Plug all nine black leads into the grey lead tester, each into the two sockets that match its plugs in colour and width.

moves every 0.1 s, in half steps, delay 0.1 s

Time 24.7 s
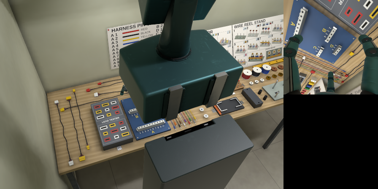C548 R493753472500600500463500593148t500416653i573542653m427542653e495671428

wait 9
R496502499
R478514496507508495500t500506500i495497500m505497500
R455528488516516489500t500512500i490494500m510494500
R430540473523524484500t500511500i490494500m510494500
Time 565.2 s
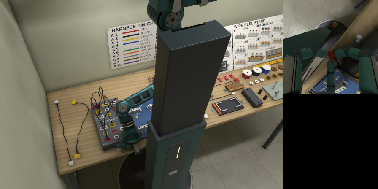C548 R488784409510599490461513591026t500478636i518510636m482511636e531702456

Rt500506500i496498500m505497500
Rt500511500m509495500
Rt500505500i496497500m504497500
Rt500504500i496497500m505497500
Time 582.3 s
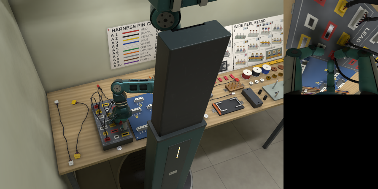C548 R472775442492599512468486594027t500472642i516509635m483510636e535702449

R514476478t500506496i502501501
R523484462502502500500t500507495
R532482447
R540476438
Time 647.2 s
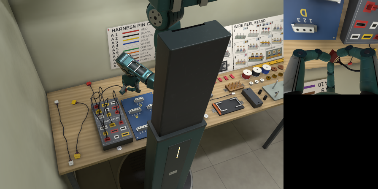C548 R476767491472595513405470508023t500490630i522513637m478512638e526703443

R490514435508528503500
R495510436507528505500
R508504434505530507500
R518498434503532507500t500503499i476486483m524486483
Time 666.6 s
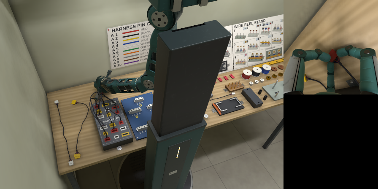C548 R436786507473591532559542431023t500490629i522512638m478512637e510703454

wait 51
R500494500
R500486500
R500476500
R500472500
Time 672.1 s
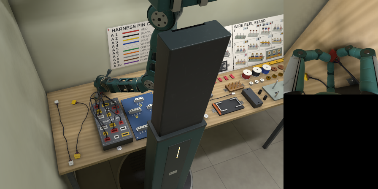C548 R436784507473591532559542431023t500490629i522512638m478512637e511703453

R502480500
R500492500
hold
hold
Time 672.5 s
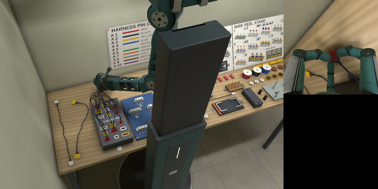C548 R436781507473591532559542431023t500490629i522512638m478512637e513703452

hold
hold
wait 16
R506492499498504498500
R513484498497508493500
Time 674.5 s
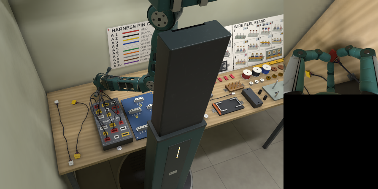C548 R436781507473591532559542431023t500490629i522512638m478512637e513703452

R517476497492514490500
R523470496486518487500
R528466493479518484500
R532464490473518483500
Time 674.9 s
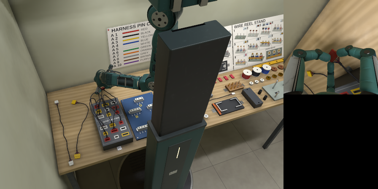C548 R440775506484595527554531422023t500490629i522512638m478512637e515703451

R538466481463518479500
R542472469456518476500
R546476460454516475500
R548482448453516477500
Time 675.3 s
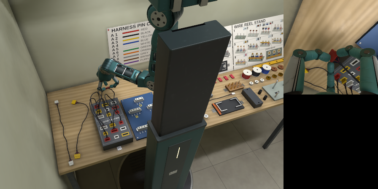C548 R449768500501600500545499411023t500490629i522512638m478512637e514703452

R545494431455516480500
R540508416459514482500
R531522410466510486500
R522532413474504489500t500502500i476486483m524486483
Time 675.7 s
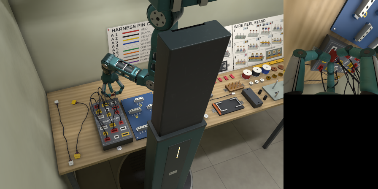C548 R459768483512594468533466412023t500490629i522512638m478512637e514703452

R515528432483500493500
R510518457491500496500i476486482
R503510482
R501504496
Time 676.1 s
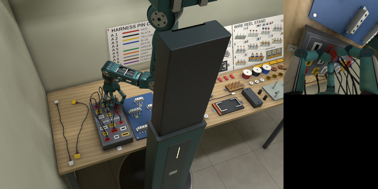C548 R462773470516589458531455416022t500492629i522512638m479512638e516703451

hold
hold
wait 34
R500504500498500498500
R498510502496498497500
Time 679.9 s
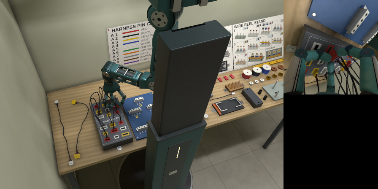C548 R462773470516589458531455416022t500492630i522512638m479512638e516703451

R498512502
R498510500500500500500
R500506500504500501500
R499504504509500504500
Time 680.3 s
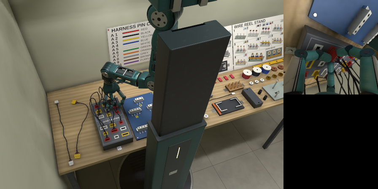C548 R462775470518588456531453417022t500492630i522513638m479512638e515703452

R497502506517500507500
R497500508521500508500
R496500509523500510500
R496500509523498510500
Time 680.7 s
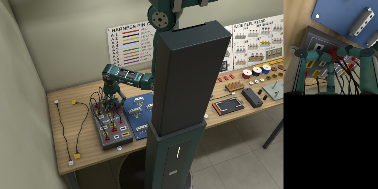C548 R461775471514593466533463413022t500492630i522513638m479512638e518703450

R497500506521500510500
R497500504519500508500
hold
R500504502504500503500
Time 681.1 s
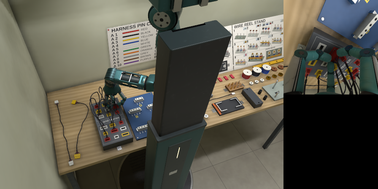C548 R461774472508598480535479409022t500492630i522513638m479512638e524703448

hold
hold
hold
hold
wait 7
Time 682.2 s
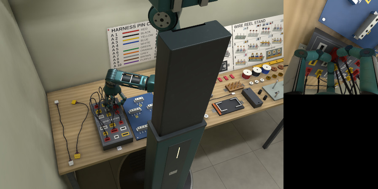C548 R461774472507598481535480408022t500492630i522513638m479512638e525703448

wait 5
R500506500502500500500t500502498i474485479m526485479
R500510500t500503497i472484476m527484477
R500512500t500503498
R500514500
R500516500m528484477
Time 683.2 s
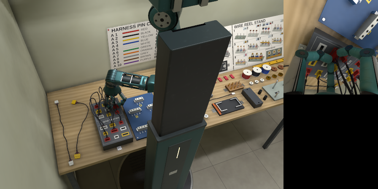C548 R461775472506598482535481408020t500495627i522513638m479512638e525703448

R500518500t500500501
R500518500
R500514500
R500516498
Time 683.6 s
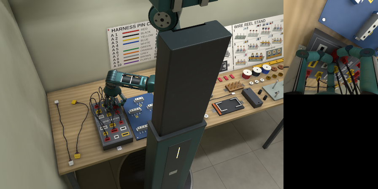C548 R461776472507598482535481408020t500495628i522513638m479512638e525703448

R500518500t500500499
hold
hold
hold
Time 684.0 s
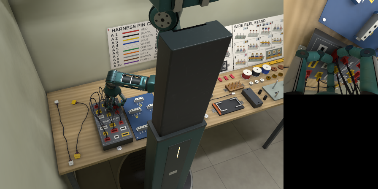C548 R461777472506598482535481408020t500495627i522513638m479512637e524703448

Rt500500501
hold
R498500502500500500500
hold
R498502500
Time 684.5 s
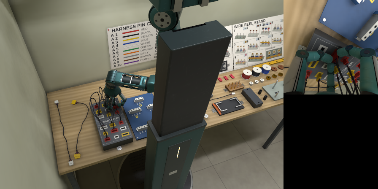C548 R461777473506598481535480409020t500495628i522513638m479512638e524703448

Rt500500499
R500500500500500500500
hold
hold
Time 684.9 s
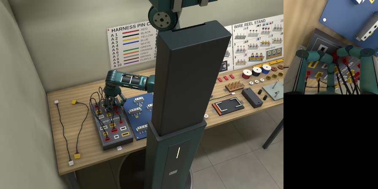C548 R461777473507598481536480409020t500495627i522513638m479512638e525703448

Rt500500501
hold
R500504500502500500500t500498501i473484478m526485479
R500510498504500501500t500490505i483490488m515491488
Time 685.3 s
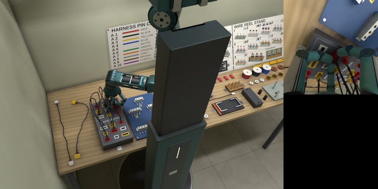C548 R461777473507598482535480409020t500495628i522513638m479512638e525703448

R502512498508500503500t500479508i498499496m501499496
R502512498509502504500t500477508i504503498m494503498
R500510498509502504500i505503499m494504500
R500504498511500504500i506503500m494504501
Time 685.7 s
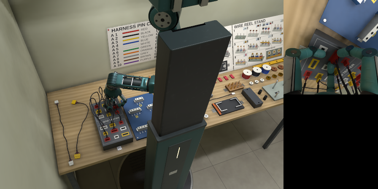C548 R461778473504599487535486407036t500476634i524514636m476514635e526703448

R500502498509498504500t500492503i502501501m498501501
Rt500493503
Rt500494502
Rt500494502
